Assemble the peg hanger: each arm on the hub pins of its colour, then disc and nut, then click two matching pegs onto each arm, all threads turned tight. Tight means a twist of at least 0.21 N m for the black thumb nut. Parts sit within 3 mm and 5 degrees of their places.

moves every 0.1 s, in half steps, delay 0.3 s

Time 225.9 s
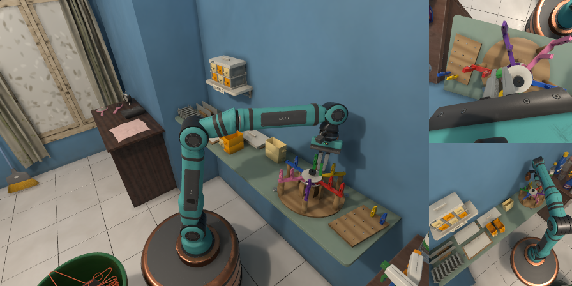C533 R589669442484594469411500545009

R536472598502398501500
R538474603502398501500
R540486607500398500500
R540506607501398498500
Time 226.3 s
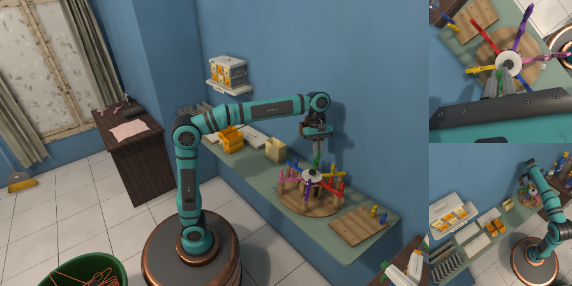C533 R593665458505594466401500484009

R532552588501402498500
R524592560503412500500
R512598533503436500500
R505576517503460500500
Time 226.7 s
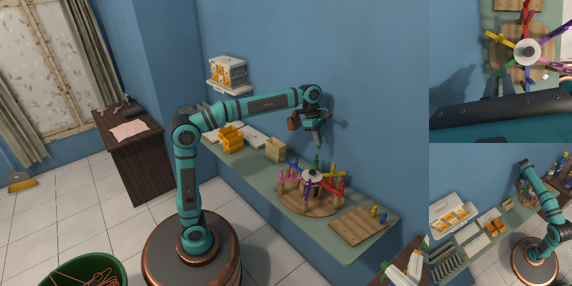C533 R600662477524594475429499429009

R501546508500482500500
R499526504
hold
hold
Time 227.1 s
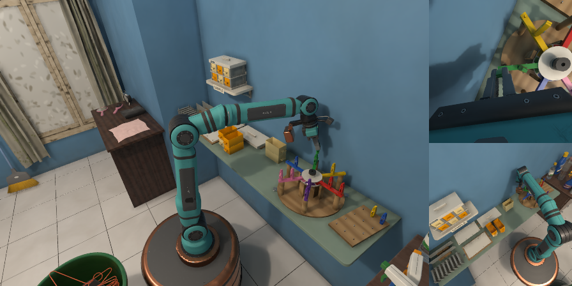C533 R604677486532594488466500406009

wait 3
R497498497
hold
hold
R498496496
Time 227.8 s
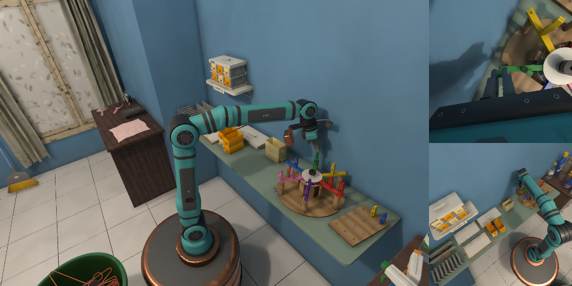C533 R604681486532594489468500405009

R499498494
hold
R498502496
R497506497
R497510497
R498514499
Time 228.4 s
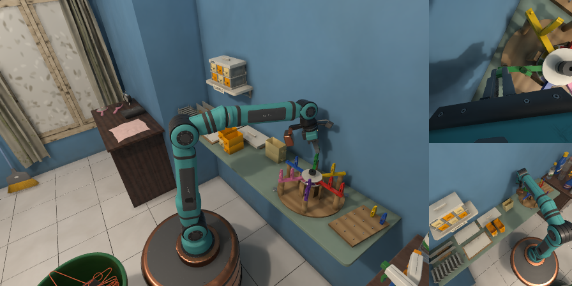C533 R604681486532594489468500405009

R498516499
R501520498
R501526498
R501522496500500503500
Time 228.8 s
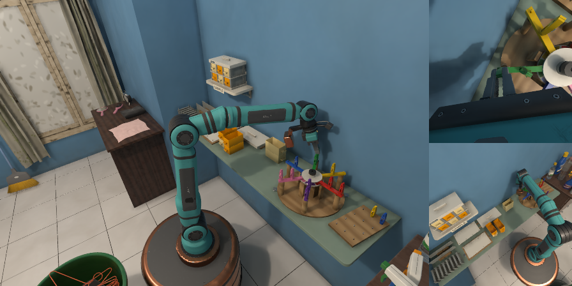C533 R604683485532594489468500405009

hold
R500506497
R497496497
hold
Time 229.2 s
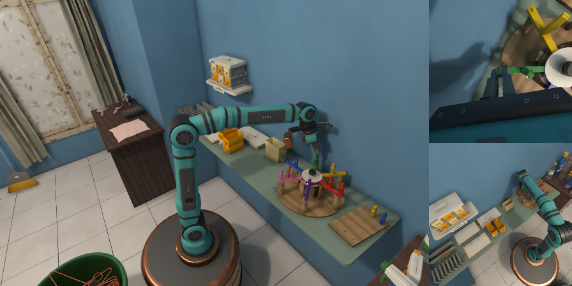C533 R604684486533594489468500405009

R497494497
hold
hold
R496496499500500500510
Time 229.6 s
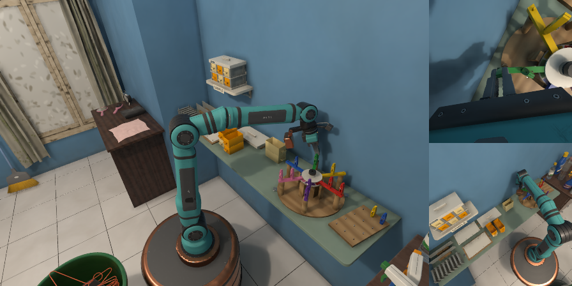C533 R604684486532594489468500405009

hold
hold
hold
hold
hold
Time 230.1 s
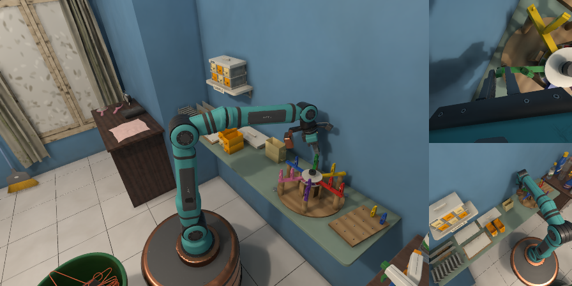C533 R604684485532594490468500405019

R498492499
R498486499
R498474499
R498460499
R498428496
R498398490500502500500
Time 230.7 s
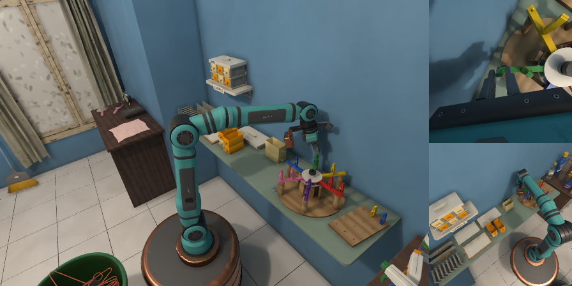C533 R604683486532594489468500405019

R498376468500508503500
R499380438502516507500
R503416397504522508500
R510460367505526509500
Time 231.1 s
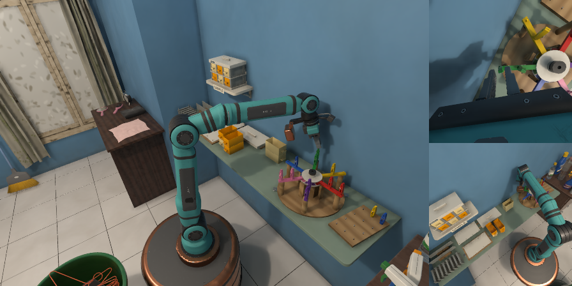C533 R604670485532594489468500405019

R519494349505530509500
R530506347504532511500
R541512350506534512500
R551512354506536512500
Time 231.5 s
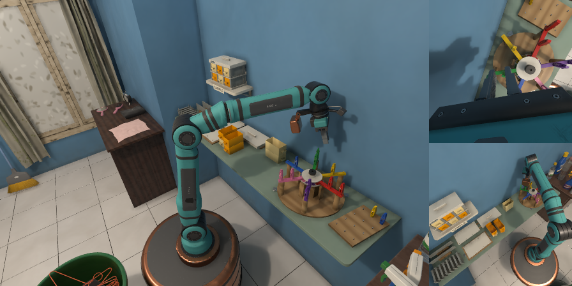C533 R605657467525596488456501410019

R557514356508536512500
R561512360508536512503
R569512366510536510500
R577514372508536509500
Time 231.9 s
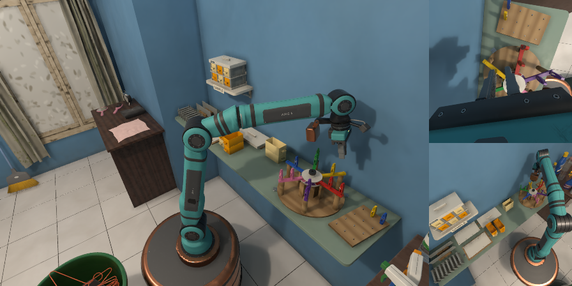C533 R613659441516598488439500421019

R587522382509534508500
R589536395509534508500
R579570420509532508500
R559606445508528506500
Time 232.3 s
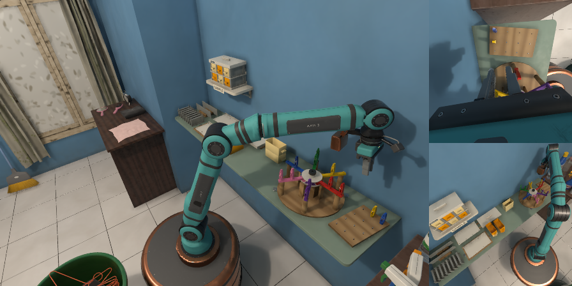C533 R625661418507599492423500436022

R534632471507524503500
R516634487506520502500
R507612495504514501500
R501582498
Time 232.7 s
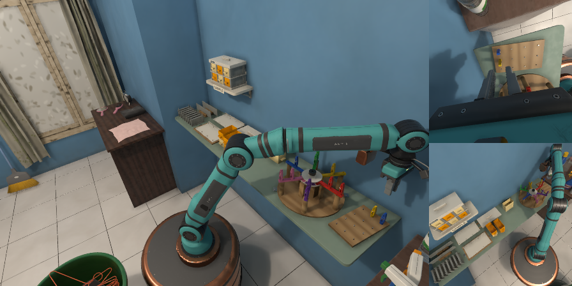C533 R639675404501600497412500452022

R500550500
R497528500
R499512502
hold
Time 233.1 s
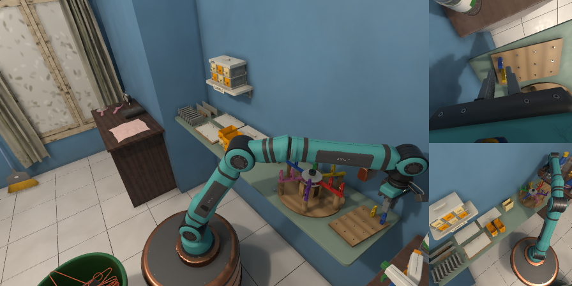C533 R640694403500600500409500459022

hold
hold
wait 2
R499496504
hold
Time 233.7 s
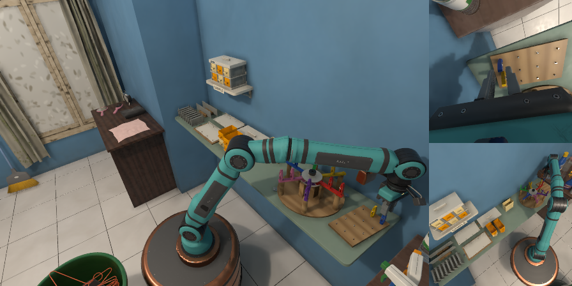C533 R641697403500600500409500459022

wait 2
R498504499
R498514499
R500528500
R499538502
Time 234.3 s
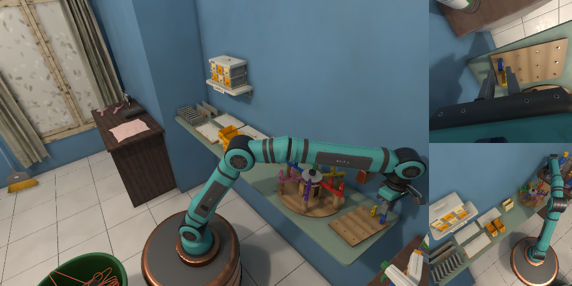C533 R641697403500600500409500459022

R499542502
R497540500
R500528500
R497518500
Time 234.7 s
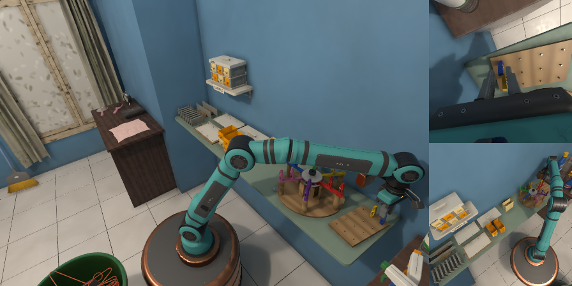C533 R641702403500600500409500459022

hold
hold
hold
R499498502500500500478
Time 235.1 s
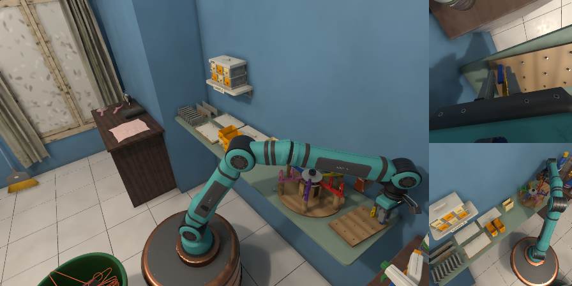C533 R641708403500600500409500459022

hold
hold
hold
hold
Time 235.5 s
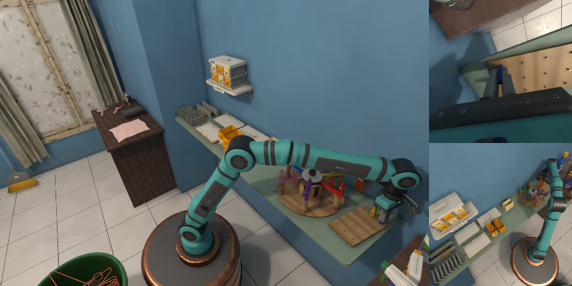C533 R641708403500600500409500459009

hold
R499492502
R499486502
R499474502
R497458500
R496424502
R493392502
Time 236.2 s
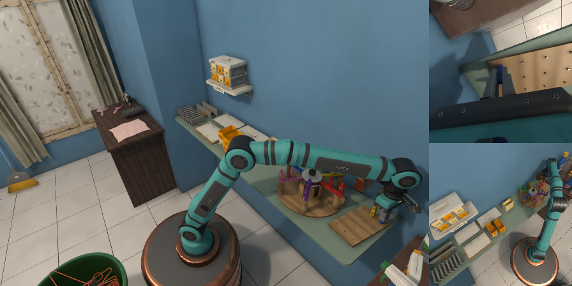C533 R641707403500600500409500459009

R487362507
R475354516
R452358528500498500500
R428376542
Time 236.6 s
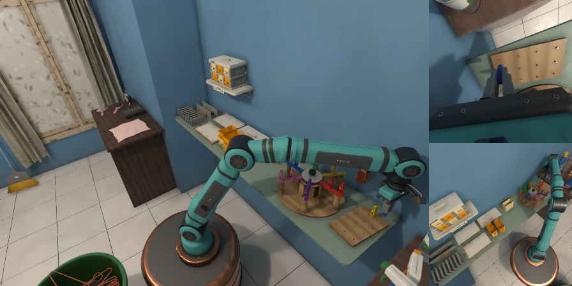C533 R640693403500600500409500459009

R400412561
R382448577
R373476591
R377484599502498501500
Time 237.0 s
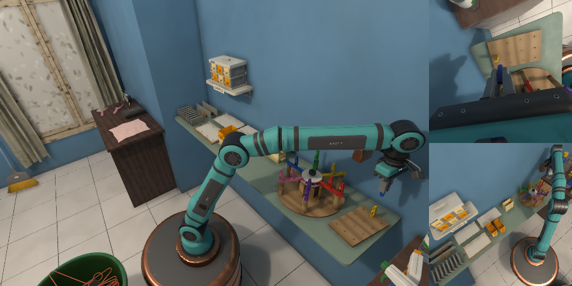C533 R632670408501600500409500458009

R382486605
R388486610502498501500
R390486614
R393484617500498500500
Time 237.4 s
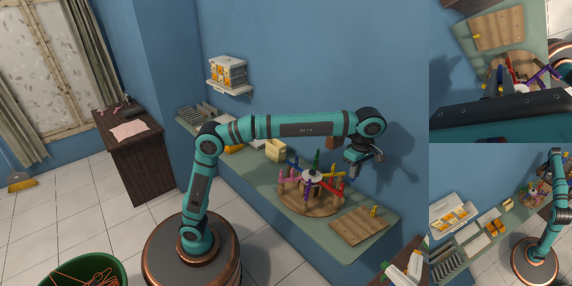C533 R610665424501600500409500457009

R398486621
R401486623502498501500
R407486628
R415488632502498501500
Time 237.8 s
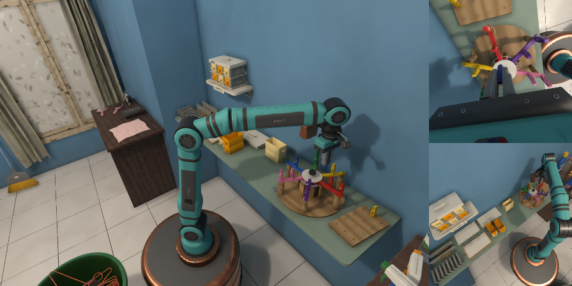C533 R592663444500600499410500457009

R428504635
R440526629
R459564603
R473594568
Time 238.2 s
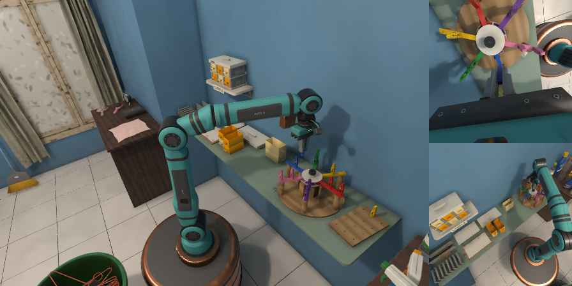C533 R576661467500600499410500456009

R488594534
R494572513
R497542503
R497524500
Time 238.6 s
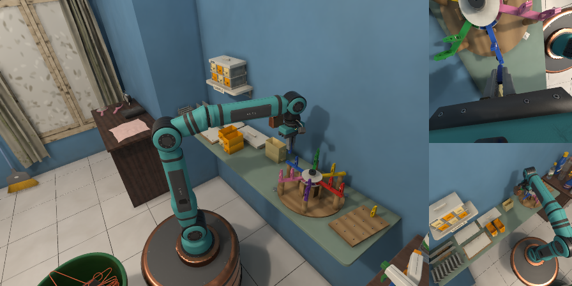C533 R569673483500600499410499456009

hold
hold
hold
hold
